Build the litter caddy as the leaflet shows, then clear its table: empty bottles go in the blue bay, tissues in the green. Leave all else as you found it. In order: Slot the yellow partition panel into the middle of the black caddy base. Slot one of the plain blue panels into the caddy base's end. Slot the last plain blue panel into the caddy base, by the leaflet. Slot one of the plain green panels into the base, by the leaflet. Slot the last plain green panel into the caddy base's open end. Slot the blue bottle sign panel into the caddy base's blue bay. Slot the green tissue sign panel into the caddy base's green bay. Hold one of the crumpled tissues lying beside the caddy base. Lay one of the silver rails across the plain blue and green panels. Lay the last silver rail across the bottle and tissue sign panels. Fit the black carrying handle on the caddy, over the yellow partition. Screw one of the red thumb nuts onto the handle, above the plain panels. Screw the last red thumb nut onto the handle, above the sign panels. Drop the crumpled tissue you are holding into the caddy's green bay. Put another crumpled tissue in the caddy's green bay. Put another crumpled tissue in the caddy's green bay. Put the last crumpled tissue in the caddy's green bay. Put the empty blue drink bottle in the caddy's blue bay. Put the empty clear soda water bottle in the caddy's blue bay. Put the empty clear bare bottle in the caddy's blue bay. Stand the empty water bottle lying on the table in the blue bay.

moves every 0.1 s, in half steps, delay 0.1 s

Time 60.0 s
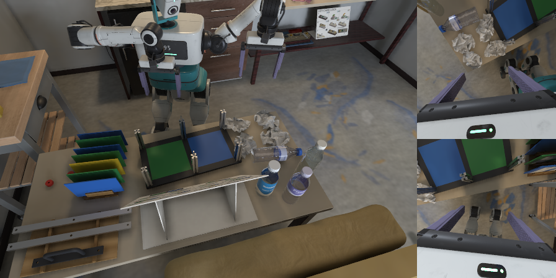C552 R456666445500600500400500509128e384611463 L555646451500600500400500509128e572594522

hold
R500496500 L500496500
R500488500e500488500 L500488500e500488500
R500476500e500476500 L500476500e500476500
R500466500e500466500 L500466500e500466500
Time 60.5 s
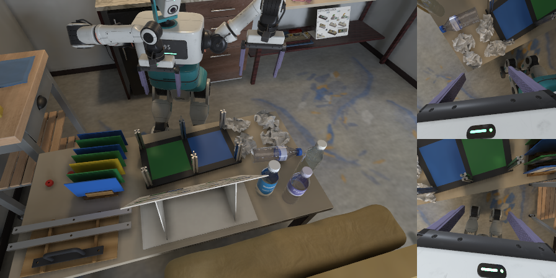C552 R456664445500600500400500509128e384610463 L555644451500600500400500509128e572593522

R500458500e500460500 L500458500e500460500
R500448500e503454501 L500450500e497454499
R500450500e503454501 L500450500e497456499
R500458500e500458500 L500456500e500458500
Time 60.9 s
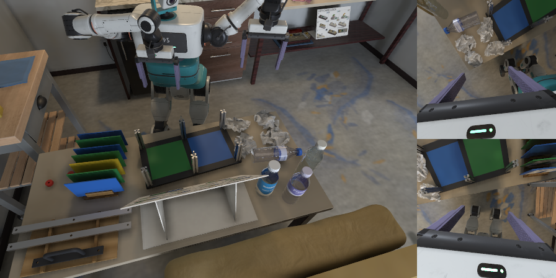C552 R456654445500600500400500509128e384601464 L555634451500600500400500509128e572584522

R500462500e500460500 L500462500e500458500
R500460500e500460500 L500462500e500460500
R500458500e500460500 L500458500e500460500
R500462500e500460500 L500460500e500460500
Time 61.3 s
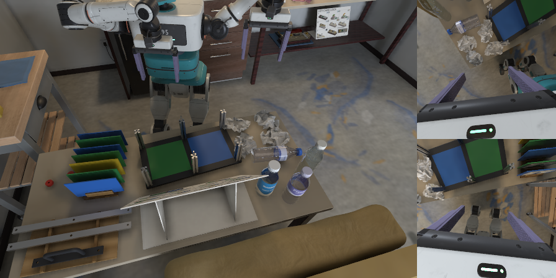C552 R456645445500600500400500509128e384592464 L555624451500600500400500509128e572575522

R500462500e500460500 L500462500e500460500
R500460500e500460500 L500462500e500460500
R500458500e500460500 L500460500e500460500
R500462500e500460500 L500460500e500460500
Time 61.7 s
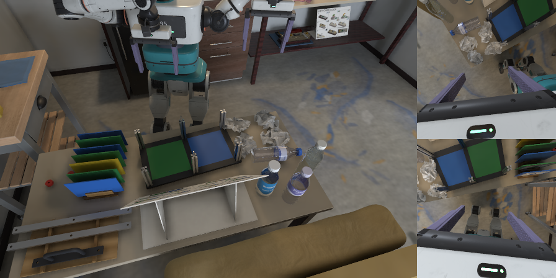C552 R456636445500600500400500509128e384583464 L555616451500600500400500509128e572566522

R500464500e500460500 L500462500e502462499
R500462500e500462500 L500462500e503462501
R500460500e500462500 L500462500e500460500
R500460500e500460500 L500462500e500460500
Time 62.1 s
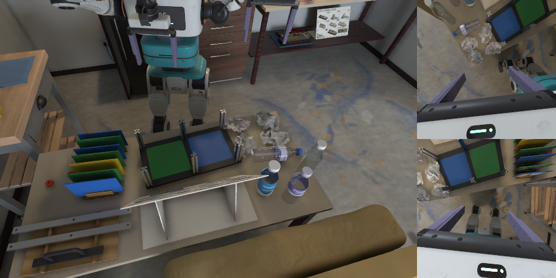C552 R456627445500600500400500509128e384574464 L555607451500600500400500509128e572557522

R500464500e498460501 L500464500e501460502
R500472500e497464499 L500470500e503464501
R500482500e497476497 L500482500e503476501
hold
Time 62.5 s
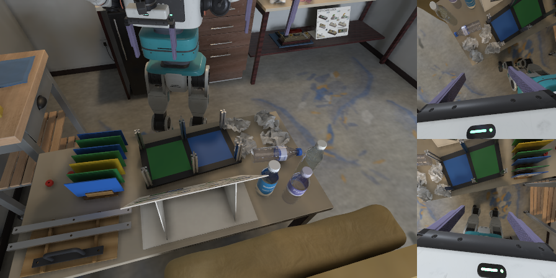C552 R456620445500600500400500509128e384566464 L555600451500600500400500509128e572548522

L500498500
hold
hold
R500498500
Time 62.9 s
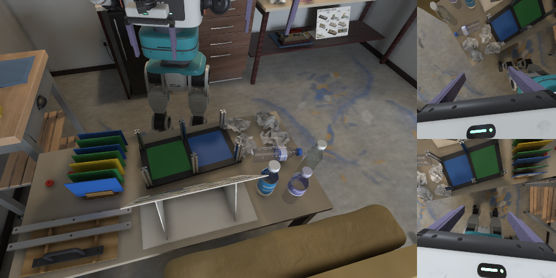C552 R456620445500600500400500509128e384565463 L555599451500600500400500509128e572547522

hold
L498500501
L496504500500502504500
L489508500498506510500
L486514502496508512500e515514509
L477518503496508517500e514516512
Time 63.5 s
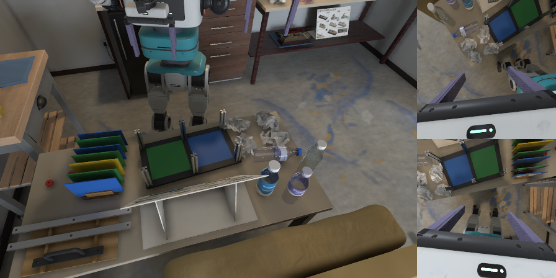C552 R456620445500600500400500509128e384565463 L553600451496600499401497512128e574549522

L471518503495510519500e520526511
L462520503493514525500e526534511
L457522500490518528500e529538512
L449524497485522528500e529544512
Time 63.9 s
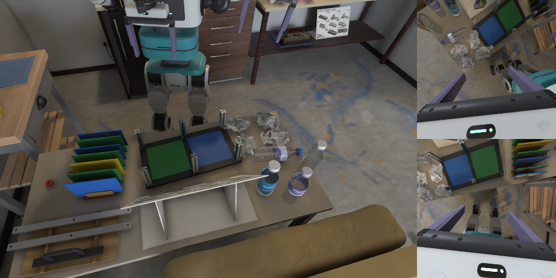C552 R456620444500600500400500509128e384565463 L547604451481598496404483520128e578554525

L448524485479524524500e528546510
L461522464469524513500e525544507
L484520441455520497500e519536509
L507510423449518482500e511520511
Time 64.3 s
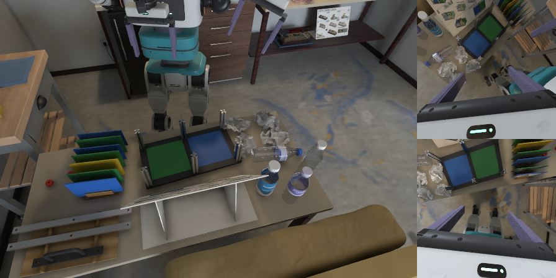C552 R456620444500600500400500509128e384565463 L537610447464592485413473541128e584564527

L522496417445518471500e504510509
L528482415442518465500e501506513
L526466416441518462500e499502513
L521450420439522458500e498502512
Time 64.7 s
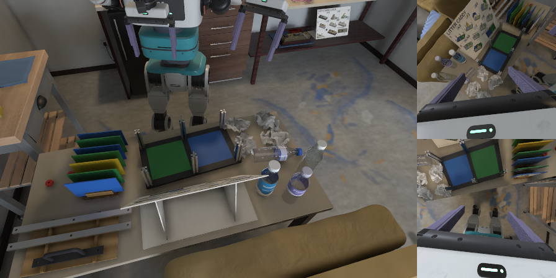C552 R456620444500600500400500509128e384565463 L540610430477585453419510557128e586567529

L508434425438528454500e499502513
L492420434435532453500e499502513
L473410446434536449500e499504513
L455404460435540447500e501506513
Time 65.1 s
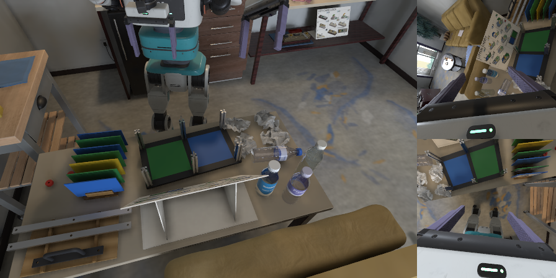C552 R456620444500600500400500509128e384565463 L542596413488560421443561555128e585567531

L443404472435544447500e504512509
L437408483435546447500e510522504
L436418492435546447500e516532496
L441432498436544449500e518540486
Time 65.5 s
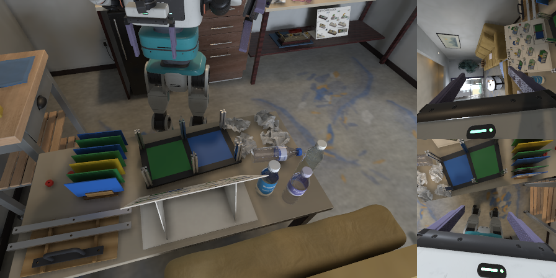C552 R456620445500600500400500509128e384565463 L530575406476523406491596525128e586570533

L443448504436542449500e523550477
L442470511435540447500e522552469
L437492521434542445500e520556464
L430514535436542444500e516556461
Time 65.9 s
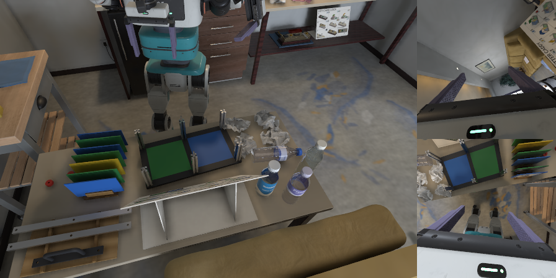C552 R456620445500600500400500509128e384565463 L519564407453495412528594480128e590579529

L424526551433542443500
L420532568428546445500
L420532585421550446500e506550452
L427530595417550446500e505548448
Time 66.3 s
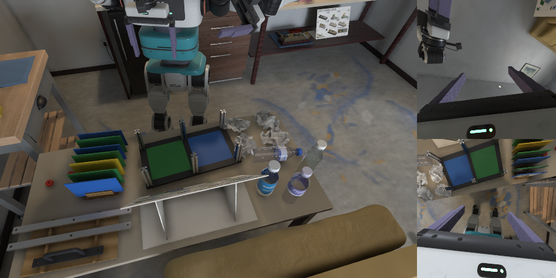C552 R456620445500600500400500509128e384565463 L500569418419483444545545423128e593591520

L436534598416550448500e499538446
L451546592420548449500
L467564577425546449500
Re502500499 L482578561428546447500e489510442
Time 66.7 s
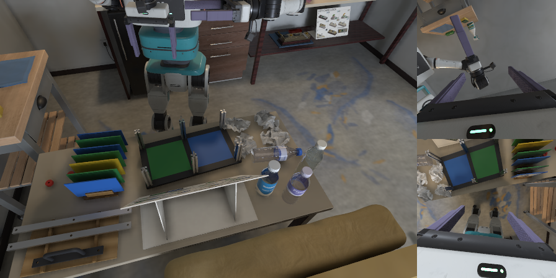C552 R456620445500600500400500509128e384565463 L486577439401498485515474405128e593599509

L499586544432546446500e485498443
L514594533431546442500e482490440
Re500498500 L527590513440542445500e482484447
L540578497449536445500e480478452
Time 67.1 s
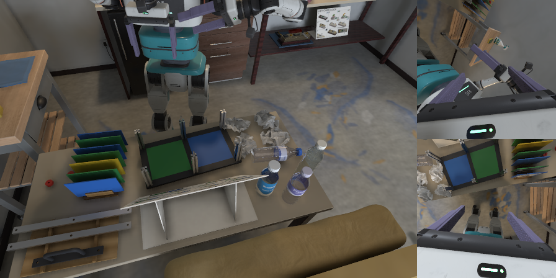C552 R456620445500600500400500509128e384564463 L486595449408537510466433434128e591600496

L550568486454534446500e480472456
L558558478460532445500e478470457
L563548470464528445500e476470458
L559542465472524447500e474468459
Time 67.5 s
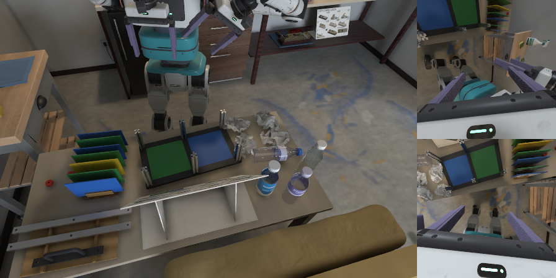C552 R456620445500600500400500509128e384565464 L496610446435575512426439473128e587594487

L553538465479522448500e472468459
L543534467483520453500e471472460
L533530469488516460500e473476466
L525524472490512465500e474480469
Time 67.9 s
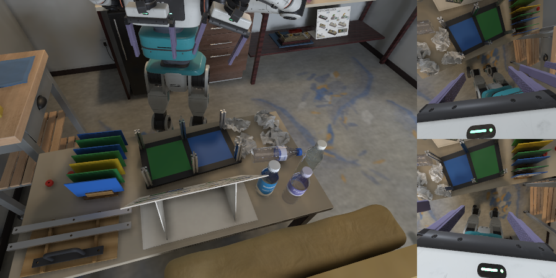C552 R456620445500600500400500509128e384565463 L508619439469595505405470497128e581588478

L519520477492510471500e476484473
L515516483495510476500e477486477
L512510486497508482500e485490485
L508506488497504486500
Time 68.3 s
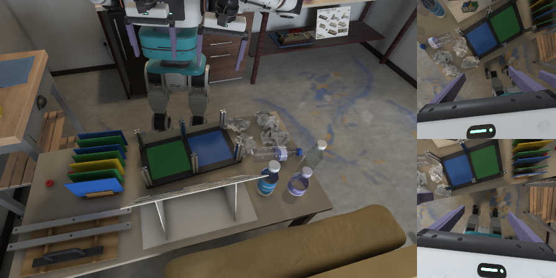C552 R456620445500600500400500509128e384565463 L513624434493600501401492507128e576584472

L506506493498502490500
L503502497
L501500497500502500500
L500500500
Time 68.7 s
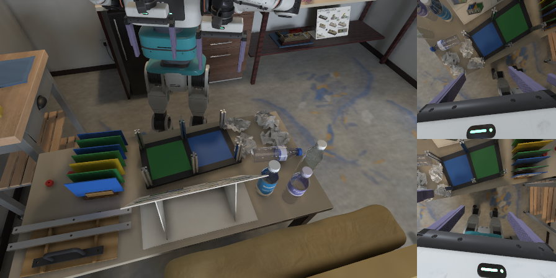C552 R456620445500600500400500509128e384565463 L514625432500600500400500509128e573583470

hold
hold
B502500500
B511500500
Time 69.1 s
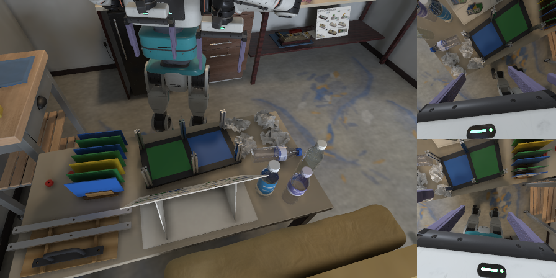C552 R456620445500600500400500509128e384565463 L514625432500600500400500510128e574583470

B525500500
B540500500
B551500500
B556500500
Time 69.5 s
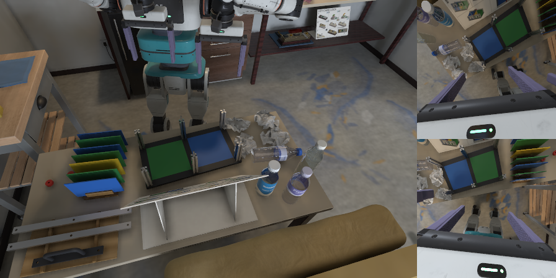C552 R455619438500600500400500509128e383565454 L513624425500600500400500510128e573583460

B555500500
L500500500 B549500500
B538500500
B523500500
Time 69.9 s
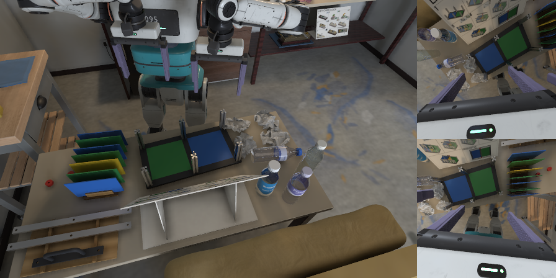C552 R452620410500600500400500509128e381565430 L511625398500600500400500510128e570583436

B508500500
hold
hold
hold
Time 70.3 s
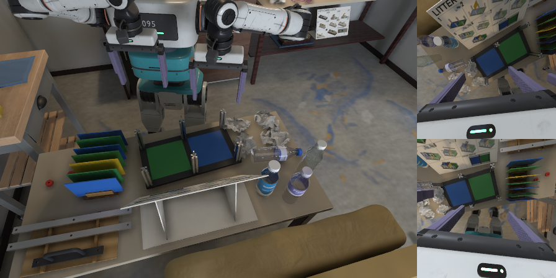C552 R452620405500600500400500509128e380565424 L510625392500600500400500510128e570583430

hold
hold
hold
B500500501
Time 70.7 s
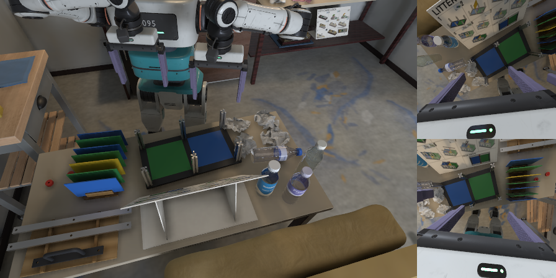C552 R452620405500600500400500509128e380565424 L510625392500600500400500510128e570583430

B500500507
B500500519
B499500532
R503500501 L503500501 B499500543
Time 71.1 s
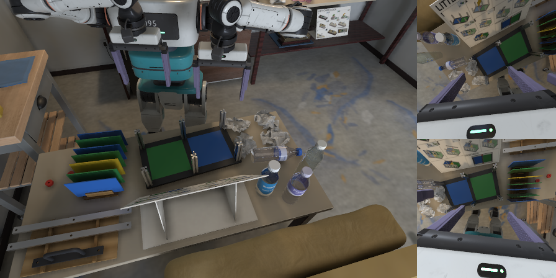C552 R455620405500600500400500506128e382565422 L514625394500600500400500506128e571583433

R503500501 B499500553
L503500501 B499500562
R502500499 B499500568
B499500573
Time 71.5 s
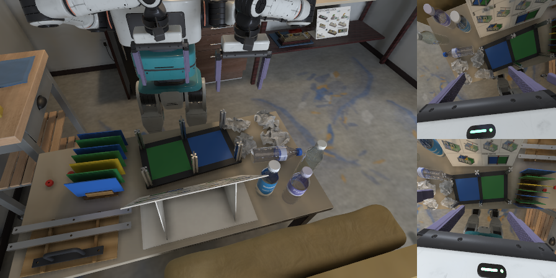C552 R472620407500600500401500488128e395565412 L532625407500600500401500489128e580583454

B499500575
B499500574
B499500572
B499500568
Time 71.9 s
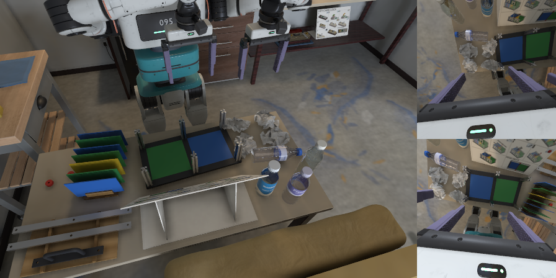C552 R492620414500600500406500466128e416565402 L550625428500600500406500466128e587583484

B499500561
B499500552
B499500543
B499500532
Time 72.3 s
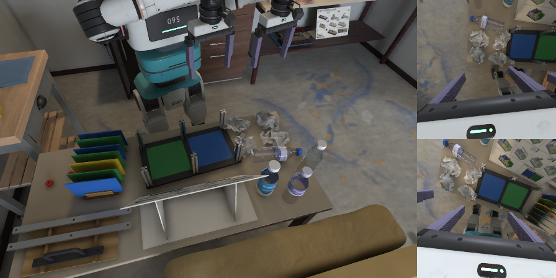C552 R506620423500600500413500450128e435565397 L561625446500600500413500450128e588583510

L499500498 B500500519
R497500499
L498500496
hold
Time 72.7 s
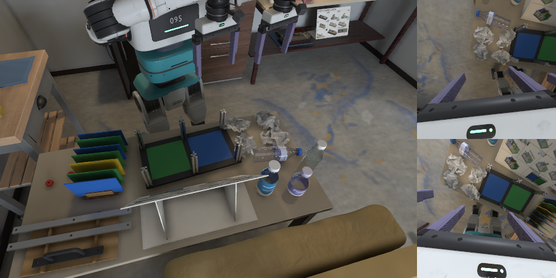C552 R510620425500600500416500446128e442565396 L564625452500600500416500446128e587583519

hold
hold
hold
R497500499500502500460 L502500499
R487506495500506500460 L508502499494504496500
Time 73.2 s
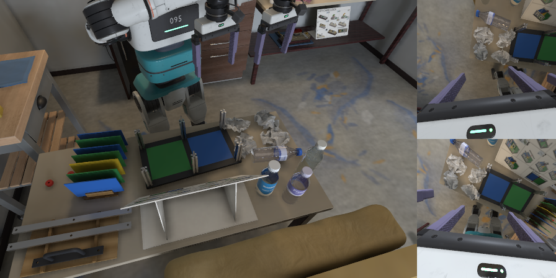C552 R510620425500600500416500446128e442565396 L564625451500600500416500446128e587583518

R473512487500514500460 L517506499486510493500
R454520478500522500460 L523506499480516489500
R439526469500530500460 L530508499477518486500
R432528465500536500460 L532508498475518487500
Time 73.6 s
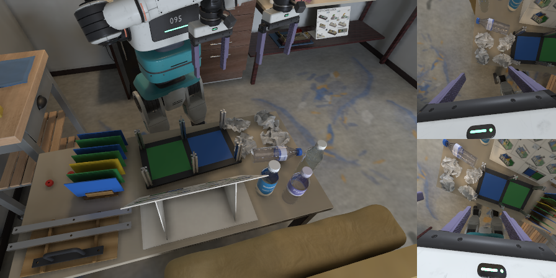C552 R504622422501600500411500455088e435565392 L567626451505599491412499452128e587585524

R429530464501538502460 L531508496473520487500
R426530463501538502460e421510481 L529508497472520490500
R426532463501538502468e419510486 L529508497475518491500
R425530464500538500500 L523504499480514493500
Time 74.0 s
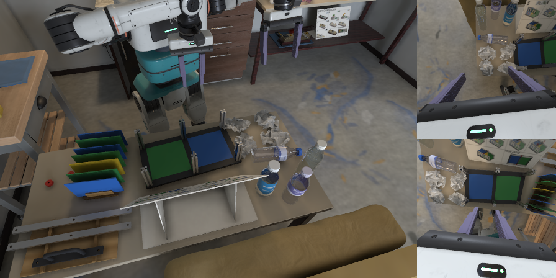C552 R490628415501600500402501478049e418568386 L573627450511596472407500464128e586591538

R426530463500538500500 L514502498485508495500
R426530463499536503500 L506500500492504497500
R426532463499536503500
R426532463501538502500 L500502500
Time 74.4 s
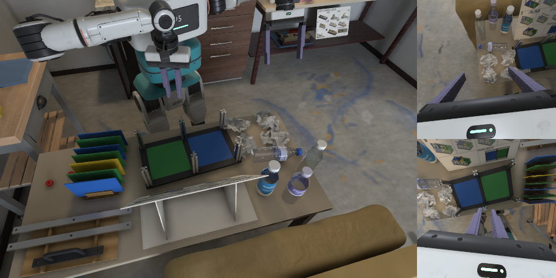C552 R472636406501600500401501511026e400573385 L577628450512590458404500473128e584595547

R426530463501538502500e419526514
R426530463500538500500e420524522
R429530464500538500500
R426530463499538503500
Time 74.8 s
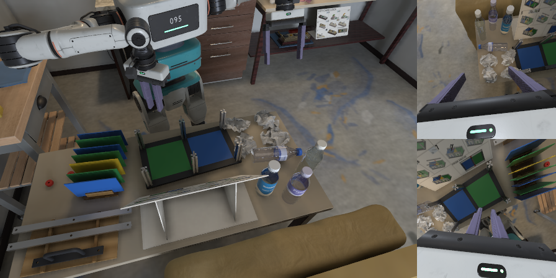C552 R458642399500600500407500535026e381580388 L577628450512590458404500473128e584595547

R426532463499538503500
R426532463500538500500
R426530463501536502500
R427530465499536503500
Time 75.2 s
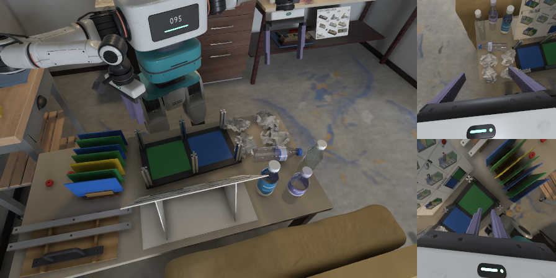C552 R440650390501600500423500564026e364589395 L577628450512590458404500473128e584595547

R429530464498538501500
R426532463498538501500
R426532463499538503500
R426530463501538502500
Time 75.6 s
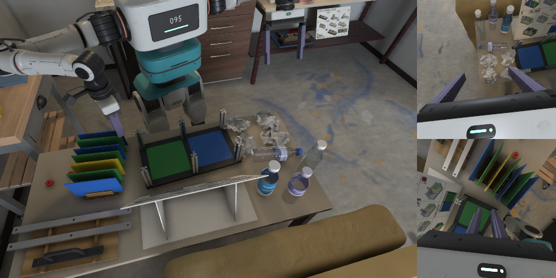C552 R424657382501600500445500583026e352597405 L577628450512590458404500473128e584595547

R426530463500538500500
R428532463498536501500
R432536465498534501500
R448550474500528500500
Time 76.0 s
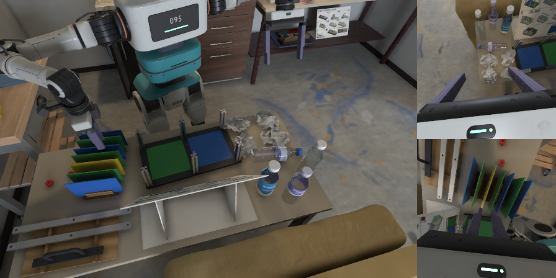C552 R407664373500600500471500596026e345603414 L577628450512590458404500473128e584595547

R465560482498518501500
R484552492499508503500e500510506
R495536498
R501518497
